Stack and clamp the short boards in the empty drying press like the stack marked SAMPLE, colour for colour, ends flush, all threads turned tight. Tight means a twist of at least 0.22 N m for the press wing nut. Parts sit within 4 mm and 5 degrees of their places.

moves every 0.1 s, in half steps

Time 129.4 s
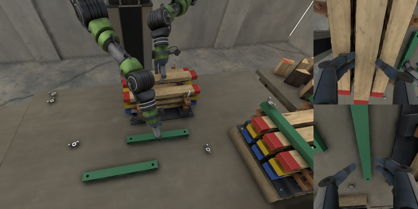C549 R507638339525597504483500599043t500469645i512530647m488529647e440552417 L508613397500600500520500402044t500530644i512469646m488469647e543551492

hold
hold
hold
hold
L498508502
L498518504t500476493i500522494m500522494
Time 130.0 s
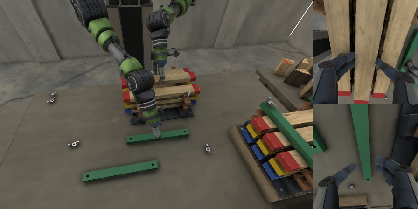C549 R507638339525597504483500599043t500469645i512530647m488529647e440552417 L508614397500600500519500402044t500530644i512469646m488469647e543551491

L496526504
L498526504
L498524502
L498522502t500482495i500516496m500516496
L498516502t500494499i500506499m500506499
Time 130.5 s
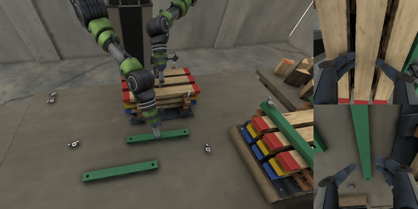C549 R507638339525597504483500599043t500469645i512530647m488529647e440552417 L507620397500600500519500402044t500531645i512470646m488469647e543552491

Lt500501500i500499500m500499500
Lt500502500i500498500m500498500
Lt500502500i500497500m500497500
Lt500501500m500497500
Li500497500
Li500496501m500496501
Lt500502500m500495501
Li500495501
Lm500495500
Lt500503500i500494500m500494500
hold
Lm500493501
Lt500504501i500493501
R498508502 L500492504m500493501
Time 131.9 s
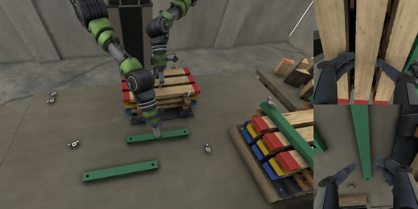C549 R507638339525597504483500599043t500469645i512530647m488529647e440552417 L507620397499600500519500402047t500532644i512468646m488468646e543552490

R498522502 L502474504t500505501i500493501m500492501
R498538502 L514458503500492500500i500493501
R500548502 L530452500500478500500
R500548502t500508500i500494500m500491500 L546456495500466500500t500499500i500502500m500502500
R500542502t500511500m500490500 L561464491500458500500i500504500m500504500
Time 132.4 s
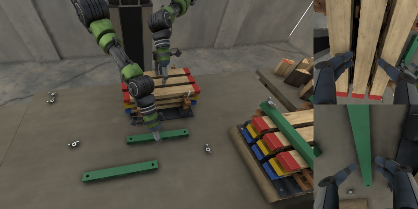C549 R507646339525597504483500599041t500471645i512529647m488528647e443550413 L511613397499600500528500404058t500537645i512462647m488461647e542551492

R498528502t500505500i500494500m500494500 L569472492500454498500
R498514502t500505500i500494500m500495500 L571480492500452498500m500503499
Rt500501500i500499500m500499500 L572488494500450498500
Rt500510497i500494498m500492498 L574492496500450498500
Rt500518493i500488496m500486495 L578494498500450498500
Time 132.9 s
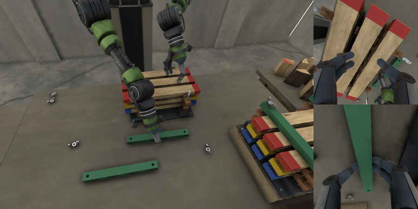C549 R507649339525597504483500599027t500477646i512522647m488521647e444549411 L526609395499600500559501419052t500535645i512465647m488466646e536552493

Rt500520492i500486495m500484494 L582496501500452498500
Rt500517494i500488496m500485495 L586496503500452498500
L588496505500450498500
Ri500488496 L592494509500450498500
L595494513500450498500
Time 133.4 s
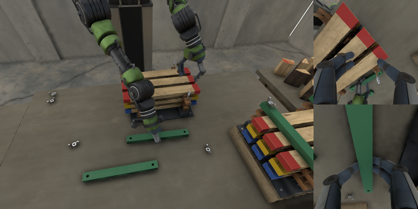C549 R507649339525597504483500599025t500479645i512521646m488520647e444549411 L544609395499600500583501445052t500535645i512465647m488466646e528553491

L601492520500452498500
L609492526500452498500
L616492537500452498500
L622492547500454498500
L623492561500458498500
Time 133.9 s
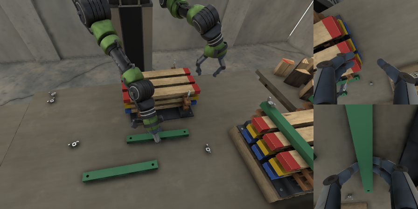C549 R507649339525597504483500599025t500479645i512521646m488520647e444549411 L567607400499600500597501476052t500535645i512465647m488466646e519554486

L620490573500464498500
L613490585500470498500
L605490594500476498500
L596490602500482498500
L588490609500488498500
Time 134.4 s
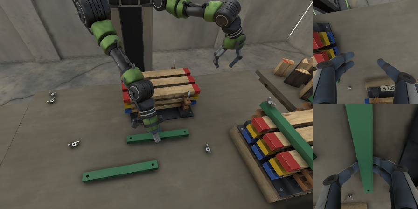C549 R507649339525597504483500599025t500479645i512521646m488520647e444549411 L590606417499600499600501498052t500535645i512465647m488466646e511554479

L578490615
L567492618502496498500
L554492611
L542492599
L531494580
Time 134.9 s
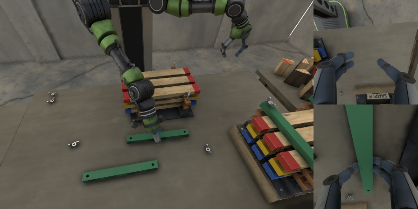C549 R507649339525597504483500599025t500479645i512521646m488520647e444549411 L604604440499600500600501501052t500535645i512465647m488466646e506554470

L522496563500500498500
L514496543
L507498524
hold
hold
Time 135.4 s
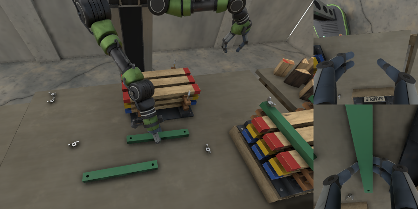C549 R507649339525597504483500599025t500479645i512521646m488520647e444549411 L608604448500600499600500501052t500535645i512465647m488466646e506554467

L498498502
hold
R498496502 L496496500
R498480504 L487492487
R500460506500502500500 L478484469
R499432510 L463474444
R499412520500506502500 L450464423
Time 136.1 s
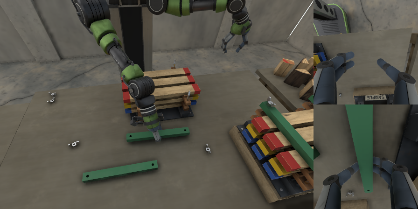C549 R507645340525597504484500599025t500479645i512521646m488520647e442551414 L605602444500600500600500501052t500535645i512465647m488466646e505554469

R498390530500508504500t500515495 L441458410
R498376538500510506500 L439456406
R498370540500510508500 L443460413
R498370542500510508500 L450466423
R497370544499512510500 L461474440
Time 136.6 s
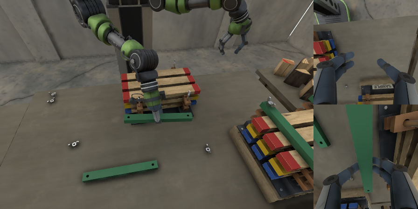C549 R507621347521598502491500600025t500479645i512521646m488520647e435555425 L594594426500600500600500501052t500535645i512465647m488466646e509554477

R499374550499514510500 L472480456
R498384566499518514500 L483486475
R499398584501522516500
R498416596501526518500
R496432600503528518500i500489497
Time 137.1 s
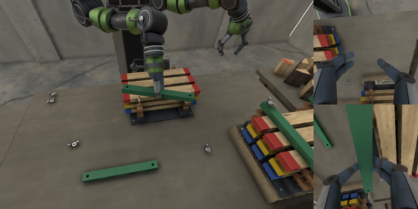C549 R507598360512599499504500600025t500479645i512521646m488520647e433556431 L590591419500600500600500501052t500535645i512465647m488466646e512554478

R497450592503526518500
R497464582503524516500
R498476564503518514500i500489496
R499482548501514510500
R498488530502508506500
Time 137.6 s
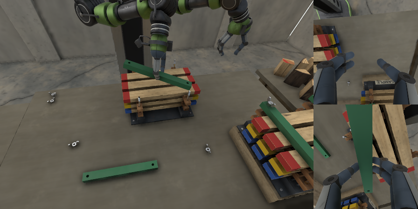C549 R506591376502600500519500598025t500479645i512521646m488520647e435556433 L590591419500600500600500501052t500535645i512465647m488466646e512554478

hold
hold
hold
hold
B500501497
B501503490
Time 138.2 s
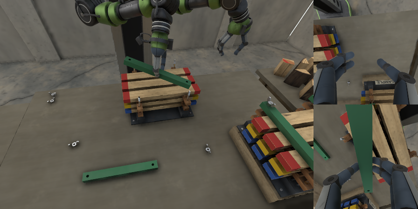C549 R506590378500600500521500598025t500479645i512521646m488520647e435556434 L590591419500600500600500501052t500535645i512465647m488466646e512554478

B503506478
B504509466
B505512455
B506514445
R500498502 B507516436
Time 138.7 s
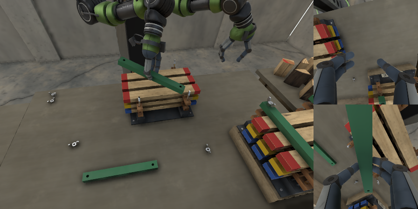C549 R498590373500600500534500594025t500479645i512521646m488520647e436556437 L587591403500600500599500488052t500535645i512465647m488466646e518554471

B508518430
B509520425
B510521421
B510521418
B510521419
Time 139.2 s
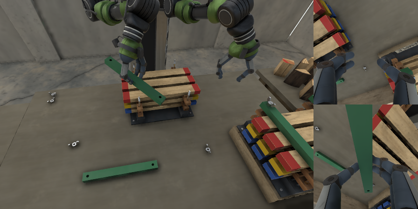C549 R481590365500600500559500581025t500479645i512521646m488520647e438556445 L575591370500600500592500461052t500535645i512465647m488466646e527554455

B509520421
B509519425
B508518430
B507516438
B506514446
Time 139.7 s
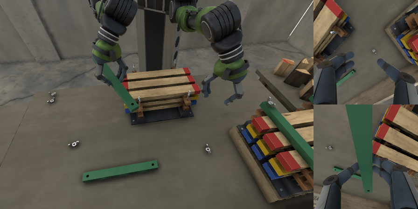C549 R463591363500600500578500563025t500479645i512521646m488520647e443556451 L555591342500600500579500438052t500535645i512465647m488466646e531554437

B505511456
B504509467
B502506479
B501503490
hold
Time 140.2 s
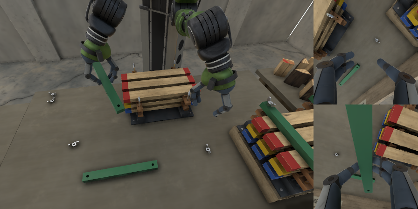C549 R456591363500600500584500554025t500479645i512521646m488520647e445556453 L545592333500600500571500430052t500535645i512465647m488466646e531554430

hold
Rt500514496
hold
hold
R509500513499504499500
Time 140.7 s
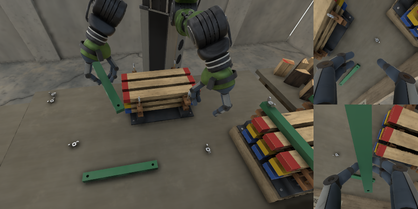C549 R456591363500600500584500554025t500478645i512521646m488520647e445556453 L544591333500600500571500430052t500535645i512465647m488466646e531554430

R520504528495508497500t500514495i500491497m500487495
R536510546490516495500t500513495
R548516562486520494500t500513496
R562522579482526492500t500512496i500492498m500488496
R570526590481530490500t500513496
